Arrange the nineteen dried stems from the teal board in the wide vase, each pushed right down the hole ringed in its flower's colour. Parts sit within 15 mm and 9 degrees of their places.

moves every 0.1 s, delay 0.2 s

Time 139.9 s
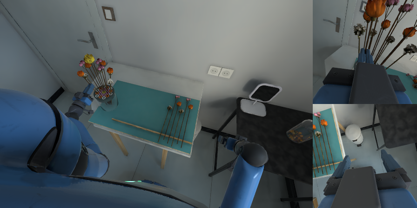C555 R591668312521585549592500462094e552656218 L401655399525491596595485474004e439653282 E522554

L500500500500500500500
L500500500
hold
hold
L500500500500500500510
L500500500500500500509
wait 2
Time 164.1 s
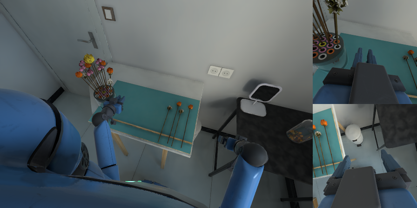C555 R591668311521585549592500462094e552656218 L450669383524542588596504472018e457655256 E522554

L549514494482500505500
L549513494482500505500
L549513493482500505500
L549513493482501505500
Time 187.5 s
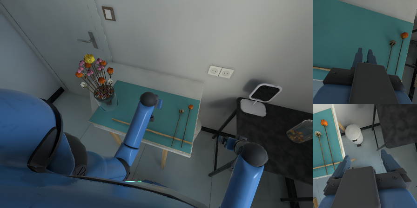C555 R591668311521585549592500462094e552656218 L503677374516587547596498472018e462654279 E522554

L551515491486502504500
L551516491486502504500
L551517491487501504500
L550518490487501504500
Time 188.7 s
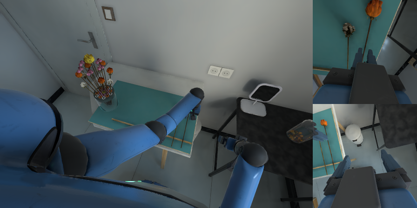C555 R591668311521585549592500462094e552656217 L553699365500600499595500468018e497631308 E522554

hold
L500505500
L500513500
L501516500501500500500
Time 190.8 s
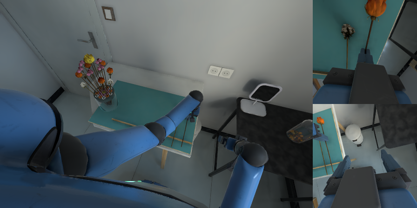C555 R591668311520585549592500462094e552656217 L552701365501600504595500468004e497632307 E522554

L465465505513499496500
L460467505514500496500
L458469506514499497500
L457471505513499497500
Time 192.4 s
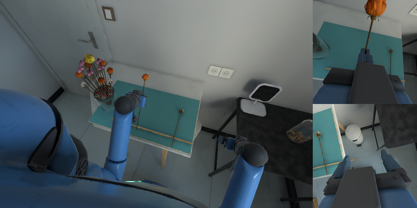C555 R591668311520585549592500462094e552656218 L479648371522563574596501471004e454656263 E522554

L453475502514499496500
L453475502515499496500
L453475502515499496500
L452476503515499496500
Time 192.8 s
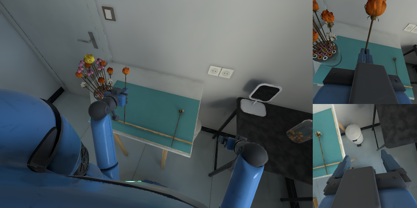C555 R591668311520585549592500462094e552656218 L458636372525544586596500472004e455656256 E522554

L452476504515499495500
L452477506516499495500
L452478507516499495500
L452479509517498495500
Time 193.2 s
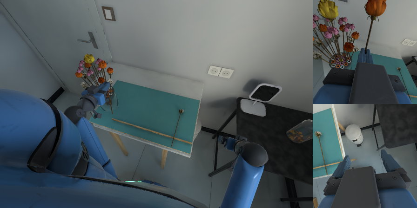C555 R591668311520585549592500462094e552656218 L436625373526521594596500473004e457656259 E522554

L454482511517498495500
L460489513515499495500
L469495514513499496500
L482502512509499497500
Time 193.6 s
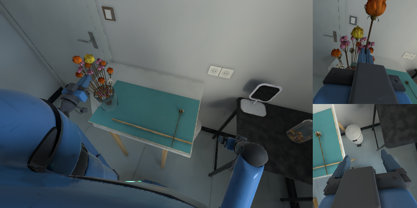C555 R591668311520585549592500462094e552656218 L415617377525494597597499474004e451656267 E522554

L494507508
L500506504501500500500
hold
hold
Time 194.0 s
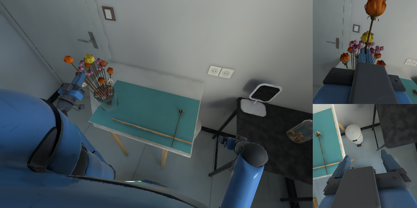C555 R591668311521585549592500462094e552656217 L409619382524483595597499475004e447655271 E522554

hold
L500505501
L501510502
L501512502
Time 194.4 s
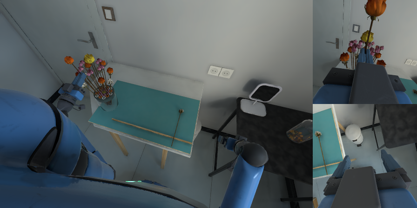C555 R591668311521585549592500462094e552656218 L409619382525483595597499475004e446655272 E522554

L501514502
L501520503
L502527505
L502533506
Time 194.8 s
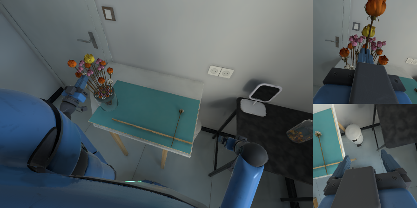C555 R591668311521585549592500462094e552656218 L409625383525483595597499475004e447655271 E522554

L502536506
L502538506
L502537506
L502531505
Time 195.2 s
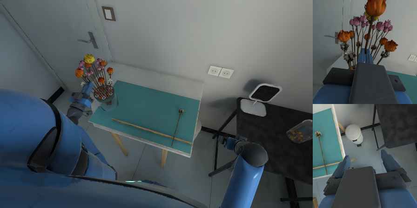C555 R591668311521585549592500462094e552656218 L410640386525482595597499475004e448655270 E522554

L502525503
L501517502
L500510502
L500505501
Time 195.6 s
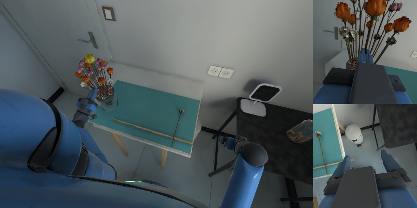C555 R591668311521585549592500462094e552656218 L411654388525482595597499475004e448655271 E522554

hold
hold
hold
L500501500499500500510
L500501500499500500509
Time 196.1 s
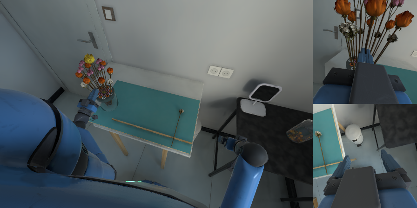C555 R591668311521585549592500462094e552656218 L411655388525482595597499475004e447655272 E522554

hold
hold
hold
hold
L499500498500500500505
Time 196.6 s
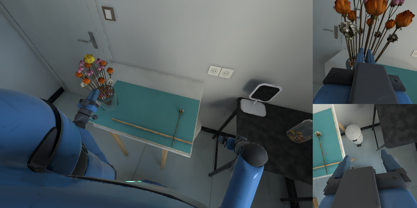C555 R591668311521585549592500462094e552656218 L411655388525483595597499475013e447655272 E522554

L498502490
L498503482498501500500
L507505482492501502500
L518506487487501504500
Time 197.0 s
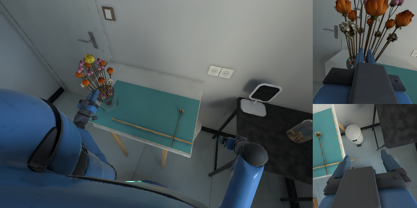C555 R591668311521585549592500462094e552656218 L410656386525483595597499475013e448655271 E522554

L530506494484501505500
L538507500482500505500
L542508503482500505500
L544508503483501506500
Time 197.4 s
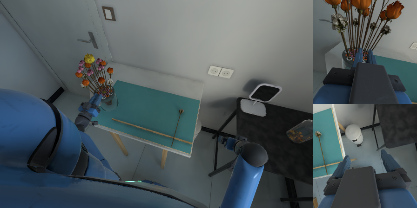C555 R591668311521585549592500462094e552656218 L418658381527502596596499473018e454656264 E522554

L546509503482501506500
L547511503482501505500
L548512501482501505500
L549513500482501505500
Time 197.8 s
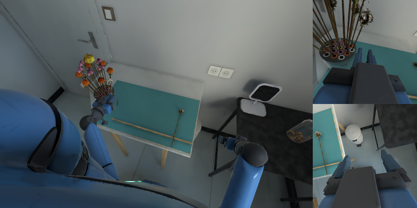C555 R591668311521585549592500462094e552656218 L438662382525530592596500473018e457656257 E522554

L550513499482501505500
L550513498482501505500
L550514497483501505500
L551515496483501505500
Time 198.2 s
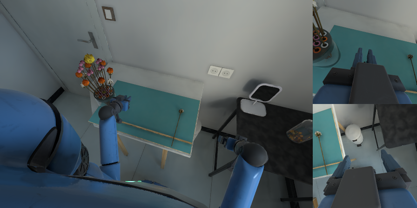C555 R591668311521585549592500462094e552656218 L460668382523556580596501472018e455656259 E522554

L551516494482501505500
L551515493483501505500
L551515492484501505500
L550515491484501504500
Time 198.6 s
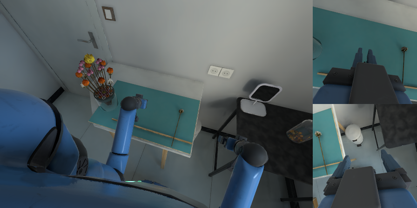C555 R591668311521585549592500462094e552656218 L483675380518577562596501471018e456656270 E522554

L550515490483501504500
L550516489483501504500
L549516488484501504500
L549516488484501505500
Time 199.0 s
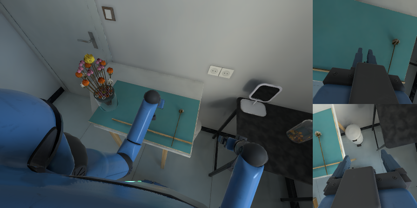C555 R591668311521585549592500462094e552656218 L505682376512591541595501470018e464653284 E522554

L548517487483501505500
L545518487483501504500
L535517490486501503500
L522516493489500503500
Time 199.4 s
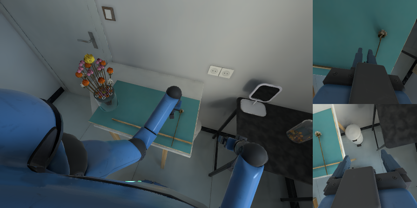C555 R591668311521585549592500462094e552656218 L527689371504599516595501469018e479646297 E522554

L510515495493500501500
L502513498
L500508500
hold
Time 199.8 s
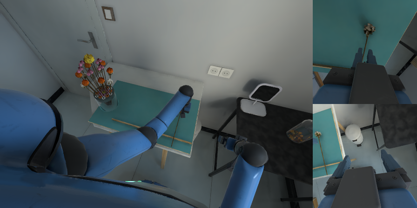C555 R591668311521585549592500462094e551656217 L538697367500600499595500468018e488638305 E522554

hold
hold
L500508499
L500516499501501501500
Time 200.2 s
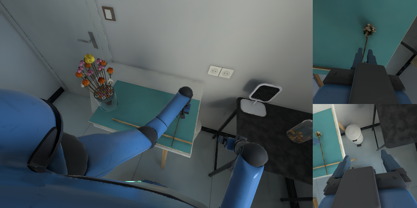C555 R591668311521585549592500462094e552656218 L539699367500600499595499468018e488638306 E522554

L500517499
L500514500
L500509500
hold
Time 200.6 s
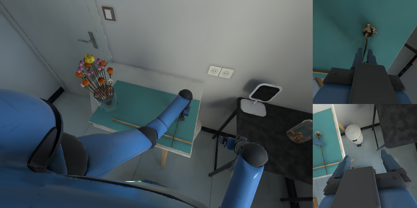C555 R591668311521585549592500462094e552656218 L539705367499600500595500468018e489638305 E522554

hold
L500499499500500500482
hold
hold
hold
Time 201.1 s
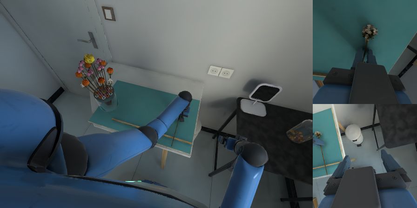C555 R591668311521585549592500462094e552656218 L539707367499600500595500468018e489638306 E522554

hold
hold
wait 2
L499490500501500499500
L497478501503500499500
